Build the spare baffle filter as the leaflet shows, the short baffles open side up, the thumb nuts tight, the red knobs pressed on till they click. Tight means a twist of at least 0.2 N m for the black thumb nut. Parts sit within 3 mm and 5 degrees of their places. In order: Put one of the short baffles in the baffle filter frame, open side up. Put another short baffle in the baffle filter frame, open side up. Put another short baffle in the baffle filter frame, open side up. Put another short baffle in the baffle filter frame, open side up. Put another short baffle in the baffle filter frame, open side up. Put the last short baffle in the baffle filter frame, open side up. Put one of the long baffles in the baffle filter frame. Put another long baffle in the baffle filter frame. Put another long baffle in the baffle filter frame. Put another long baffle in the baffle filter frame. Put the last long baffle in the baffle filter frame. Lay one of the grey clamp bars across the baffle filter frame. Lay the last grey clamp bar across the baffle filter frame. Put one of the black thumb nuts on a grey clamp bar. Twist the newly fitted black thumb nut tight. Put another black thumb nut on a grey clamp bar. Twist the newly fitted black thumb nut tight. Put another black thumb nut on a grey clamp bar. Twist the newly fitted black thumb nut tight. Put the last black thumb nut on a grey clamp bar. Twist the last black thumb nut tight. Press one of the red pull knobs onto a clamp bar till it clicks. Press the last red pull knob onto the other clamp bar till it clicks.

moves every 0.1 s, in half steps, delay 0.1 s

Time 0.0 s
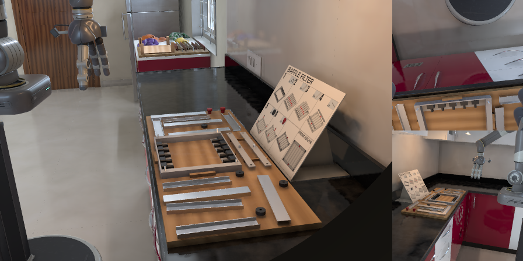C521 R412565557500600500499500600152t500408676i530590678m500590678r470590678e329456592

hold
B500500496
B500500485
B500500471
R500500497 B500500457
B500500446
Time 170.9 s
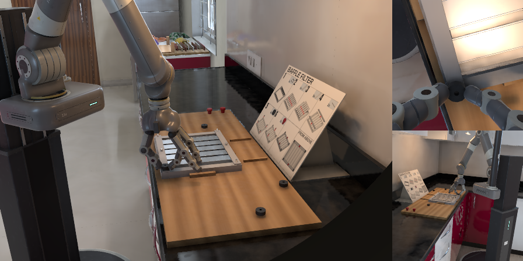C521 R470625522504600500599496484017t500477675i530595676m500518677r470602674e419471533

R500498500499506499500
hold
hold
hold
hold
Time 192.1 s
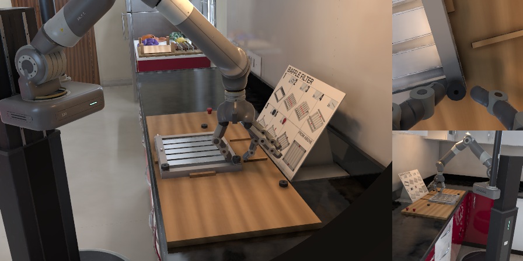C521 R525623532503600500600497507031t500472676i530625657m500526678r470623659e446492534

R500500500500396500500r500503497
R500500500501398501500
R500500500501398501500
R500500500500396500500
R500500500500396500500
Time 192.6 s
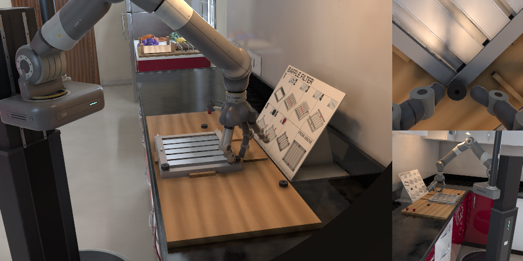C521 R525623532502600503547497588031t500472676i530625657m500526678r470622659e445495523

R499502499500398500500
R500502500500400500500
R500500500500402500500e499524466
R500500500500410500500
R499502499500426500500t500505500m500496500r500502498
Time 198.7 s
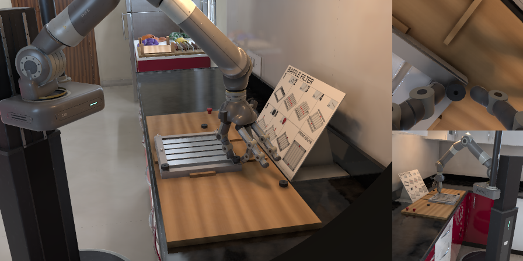C521 R525623531503600497579496438031t500472676i530625657m500526678r470625656e448491546

R500500500501392501500
R500500500500392500500
R500500500500394500500
R499500499501396501500
R499500499501398501500
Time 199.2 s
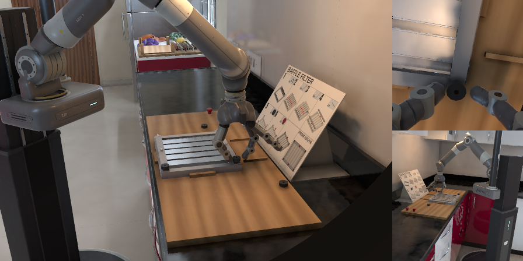C521 R525623532503600501588497547031t500472676i530625657m500526678r470625656e445493531

R500500500500398500500
R500500500500396500500
R500500500501396501500
R500500500500398500500
R500500500500398500500
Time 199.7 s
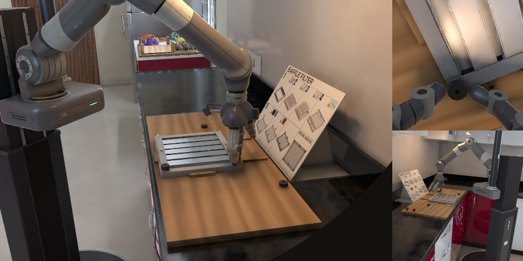C521 R525623532500600503518497598031t500472676i530625657m500526678r470625656e445496523

R500500500500398500500e498522462
R501502499500408500500
R500502497500424500500t500506500m500495500
R499500501500456500500
R500498503500482500500
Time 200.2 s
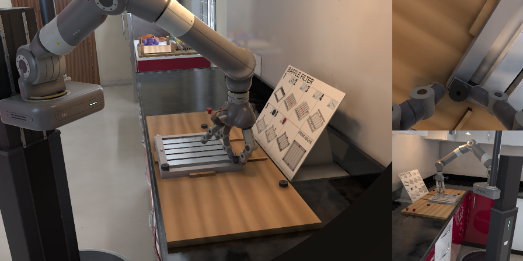C521 R525623531498600502431497572027t500474676i530625657m500524678r470625656e444501515

Rt500506500m500495500
Rt500501500m500495500
Rt500503499m500497499r500499501
Rt500507497i500495504m500491496r500495504
R500500500500510500500t500512495i500493506m500485493r500493506
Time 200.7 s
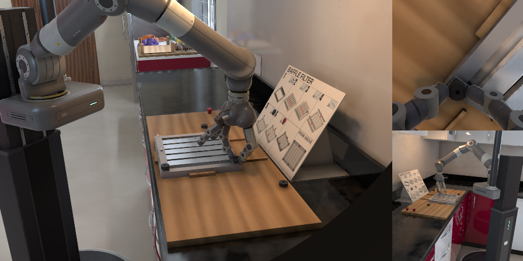C521 R525623532498600502428497570021t500477676i530625657m500521678r470625657e444501515

R500500500500542500500t500512495i500493506m500483493r500493506
R500500500500576500500t500512496i500492506r500492506
R500498500500594500500i500492506r500492506e503478534
R500498500500602500500i500492506r500492506
R500498500500604500500i500492505r500492505
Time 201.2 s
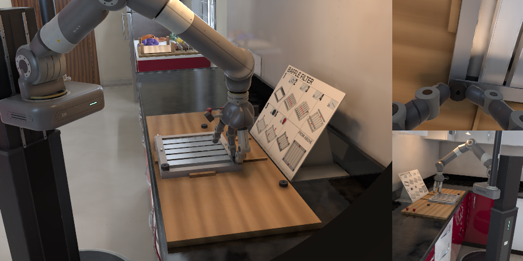C521 R525623532499600503481497598018t500478676i530613666m500520677r470613666e445498519

R500498500500604500500i500492505r500492505
R500498500500604500500i500492505r500492505
R501498501500602500500i500492505r500492505
R500498500499602499500
R500498500499604499500
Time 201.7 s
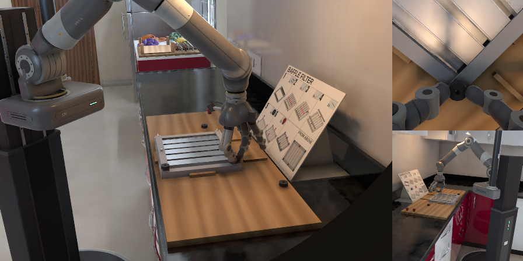C521 R525623532503600502579497562019t500478676i530600674m500520677r470601674e446493531

R501498499500606500500
R501498499500606500500
R501498499500608500500
R501498499499608499500
R501498499499608499500
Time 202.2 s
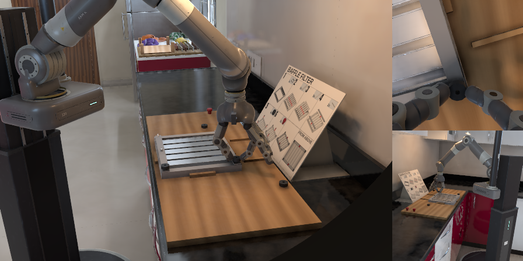C521 R525623532503600499593497464018t500478676i530599675m500520677r470599675e448491543

R501498499500612500500
R501498499500614500500
R501498499499614499500
R501498499499614499500
R500498497500614500500
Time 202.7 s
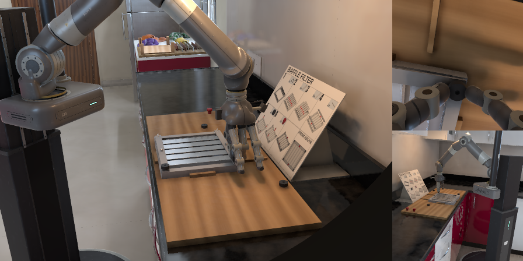C521 R525623532500600497511497401018t500478676i530599675m500520677r470599675e451492556

R500498497500614500500
R500498497500614500500
R500498497500614500500
R500498497499614501500
R500498497499610501500
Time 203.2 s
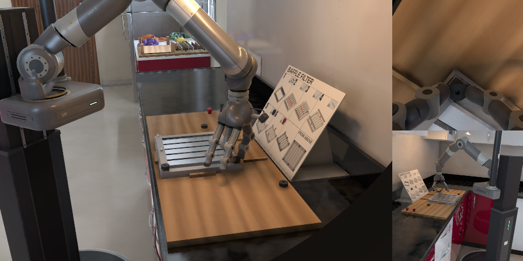C521 R525623532497600499416497445018t500478676i530599675m500520677r470599675e454497567

R500498500500598500500
R500498500500578500500t500508497m500489496
R499498499500546500500t500502499m500496499
R499498499500518500500t500499500m500501500
Rt500497500m500502500
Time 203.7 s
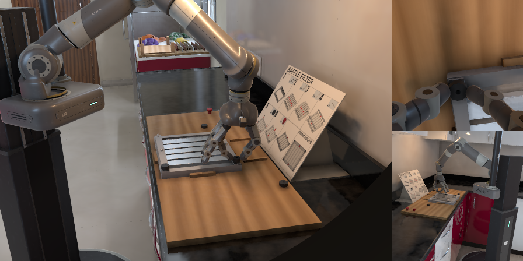C521 R525623532497600501400497502020t500478676i530599675m500521678r470599675e455500572

Rt500496500m500503500
Rt500496500m500503500
Rt500496500i500505497r500505497
R500500500i500514491r500514491
R500500500500490500500i500519487m500501500r500515491
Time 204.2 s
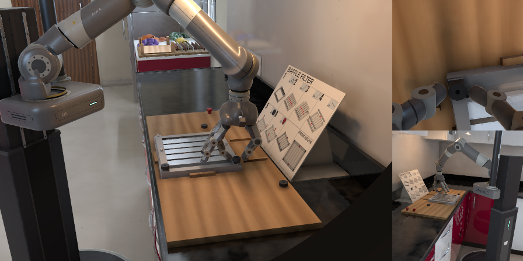C521 R525623531497600501400497503029t500473676i530601674m500525678r470601674e455500572

R500500500500458500500m500501500r500515490
R499500499500424500500i500513490r500513490
R497500500500400500500r500508493
R500500500500390500500i500506495r500505495
R500498500500386500500r500505496
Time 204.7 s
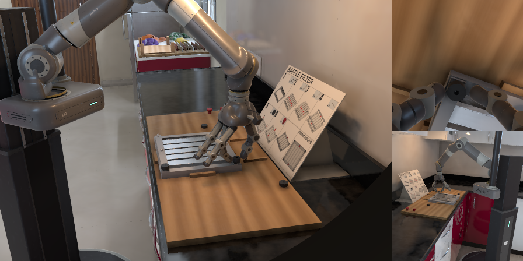C521 R525623531497600498425497434031t500472676i530623658m500526678r470619662e453497566

R500500500500386500500
R500500500500386500500r500505496
R499500501500388500500r500504496
R500498500500388500500
R499500499500386500500
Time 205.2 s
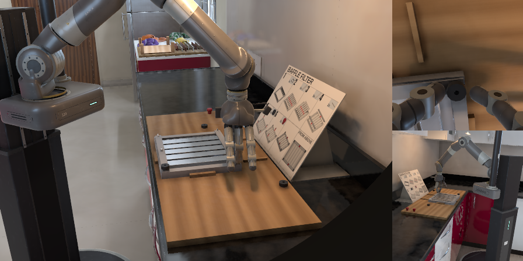C521 R525623531501600496524496403031t500472676i530624657m500526678r470624658e450492555

R499500499500386500500r500501499
R500500500501388501500
R500500500501390501500
R499500499500390500500
R499500499500390500500
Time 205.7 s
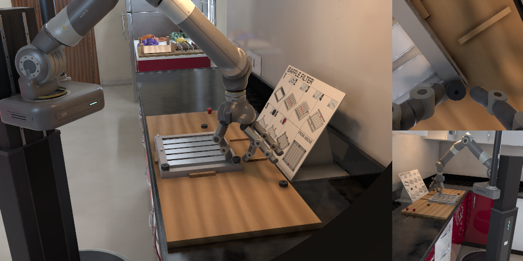C521 R525623531503600498594497466031t500472676i530624657m500526678r470625656e448491544

R500500500501394501500
R500502500501396501500
R500500500500396500500
R500498500500396500500
R500500500500396500500
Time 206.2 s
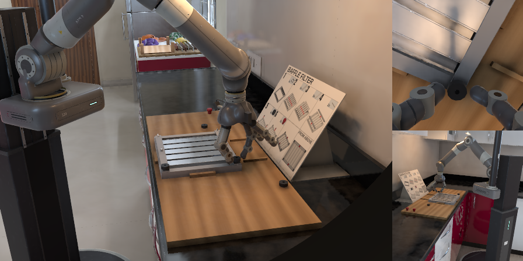C521 R525623532503600502577497563031t500472676i530624657m500526678r470625656e446492532

R499502499501398501500
R500500500501396501500
R500500500500396500500
R500502500500398500500
R500500500500400500500
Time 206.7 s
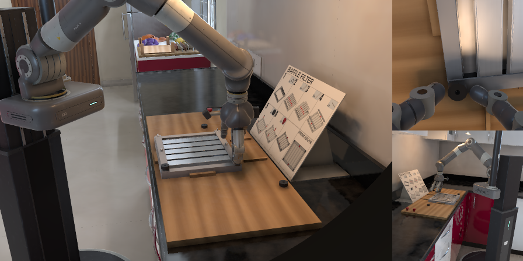C521 R525623532499600503478497598031t500472676i530624657m500526678r470625656e445497521

R500500500500408500500
R500500500500424500500t500506500m500495500
R500500500500456500500
R499500501500482500500m500495500
Rt500506500m500495500
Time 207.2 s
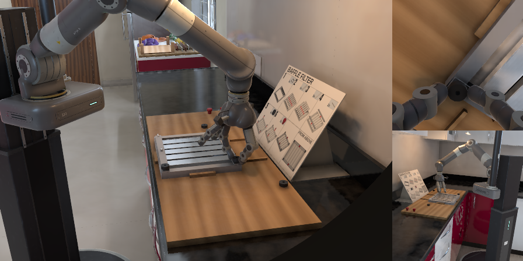C521 R525623532498600502428497570022t500476676i530624657m500522678r470625656e445500517

R500500500t500501500m500495500
Rt500504498m500496498r500499501
Rt500508497i500495505m500489496r500494505
R500500500500510500500t500512495i500493506m500483493r500493506
R500500500500542500500t500512495i500493506m500483493r500492506
R500500500500576500500t500512496i500492506m500482493r500492506
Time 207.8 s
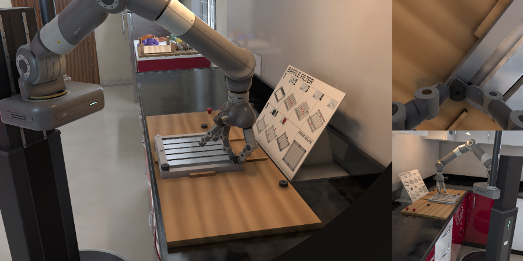C521 R525624531498600503434497575019t500478676i530620661m500520678r470620661e445500517

R500498500500596500500i500492506r500492506
R500498500500602500500i500492506r500492505
R500498500500602500500i500492505r500492505
R500498500500604500500i500492505r500492505
R500498500500604500500i500493504r500492505
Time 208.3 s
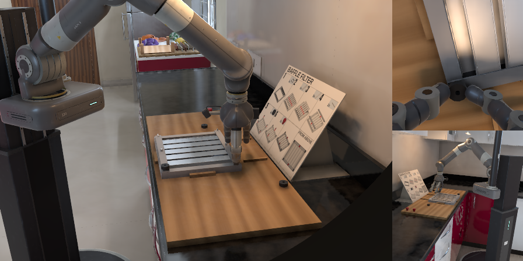C521 R525624532501600503530497595018t500478676i530607670m500520678r470607670e445495525

R500498500500604500500i500493504r500492505
R501498499500604500500i500494503r500491504
R501498499499604499500
R501498499499604499500i500496502r500495502
R501498499500606500500
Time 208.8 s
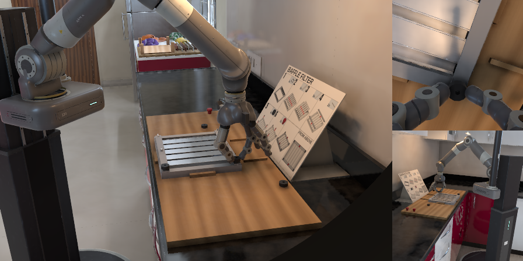C521 R525624532503600501597497525018t500478676i530599675m500520678r470595676e446492536

R501498499500608500500i500496501
R501498499500608500500
R501498499499608499500
R500498497499612499500
R500498497500614500500
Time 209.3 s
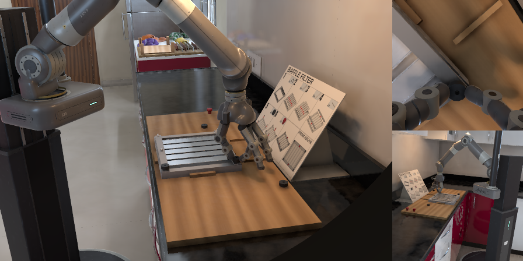C521 R525624532502600498570497428018t500478676i530595676m500519678r470594676e449491549

R500500497500614500500
R501498499500614500500
R500498500499614499500
R500500500497612500500
R499498499500614500500e510516535
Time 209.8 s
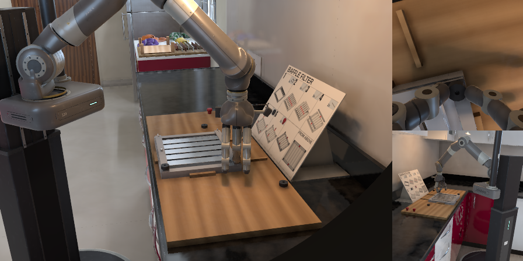C521 R525624531499600497468497405018t500478676i530595676m500519678r470594676e452494561

R500498500500614500500
R500498500500614500500
R500498500500610500500
R500498500500598500500
R500498500500578500500t500509497m500488496
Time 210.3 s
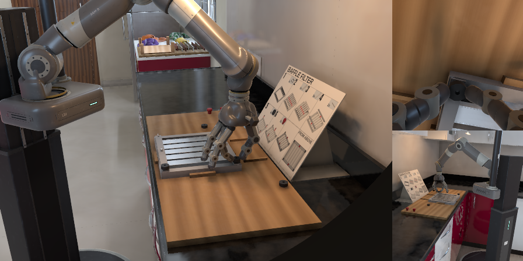C521 R525624531497600500402497481018t500478676i530595676m500520678r470594676e455499570

R500498500500546500500t500502499m500496499
R500498500500516500500t500499500m500501500
R500498500500504500500t500497500m500502500
Rt500496500m500503499
Rt500495500i500502499m500504499r500502499
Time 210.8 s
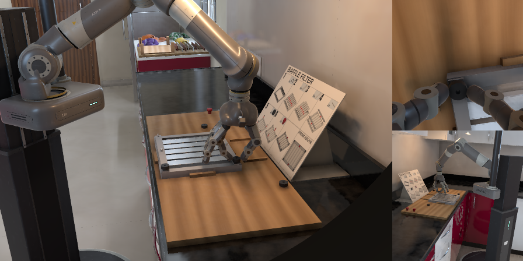C521 R525623531497600501400497503023t500476676i530595676m500522679r470594676e455501572

Ri500514493r500515492
Ri500517491r500520489
R499500499500490500500i500520488r500517490
R499500499500458500500i500517488r500514490
R499500499500424500500i500512491r500512491
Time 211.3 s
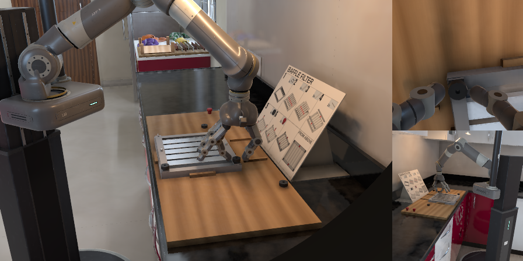C521 R525623531497600500400497495031t500472676i530614665m500526678r470613666e455500572

R500500500500400500500i500507494
R500500500500390500500i500504497r500505496
R500500500500388500500r500502498
R500500500500386500500r500501499
R500498500500386500500
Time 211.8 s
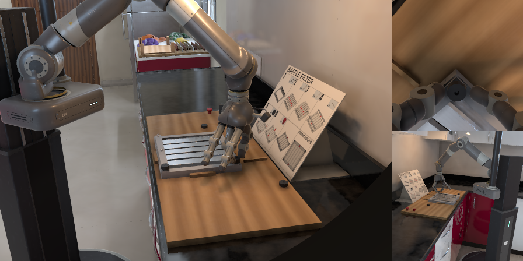C521 R525624531498600497459497409031t500472676i530625657m500526678r470624657e452495561

R497500500500388500500
R499500499500388500500
R500500500500386500500
R500500500500386500500
R500498500501388501500
